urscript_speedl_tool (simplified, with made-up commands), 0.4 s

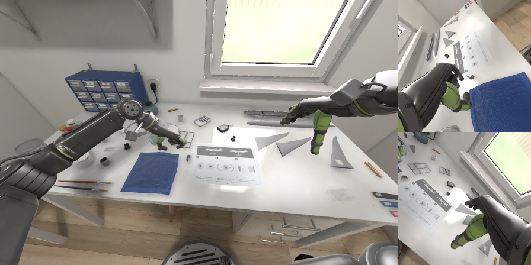R 276 253 269, 0 100 0, -15 0 99, 96, tips 15 -12 123, 21 106 124, 4 106 125, -13 107 122, -28 104 102. L -111 421 355, -1 100 0, -99 -1 -13, 20, tips 17 -23 107, 17 -71 108, 7 -43 74, -9 -41 66, -21 -39 60. Base. Camera 501, 0 68 74, 100 0 0

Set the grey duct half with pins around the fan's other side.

right: speedl(in_tool([0.000, 0.000, 0.000, 0.00, 0.00, 0.00]), a=5)
right: rq_move(0)
right: set_thumb([0.000, 0.000, 0.000])
right: set_index([0.000, 0.000, 0.000])
right: set_middle([0.000, 0.000, 0.000])
right: set_ring([0.000, 0.000, 0.000])
right: set_little([0.000, 0.000, 0.000])
left: speedl(in_tool([0.000, -0.059, 0.007, -0.01, -0.01, -0.94]), a=5)
left: rq_move(195)
left: set_thumb([-0.002, 0.003, 0.001])
left: set_index([-0.002, -0.006, 0.001])
left: set_middle([0.000, 0.000, 0.000])
left: set_ring([0.000, 0.000, 0.000])
left: set_little([0.000, 0.000, 0.000])
set_base([0.000, 0.000, 0.000])
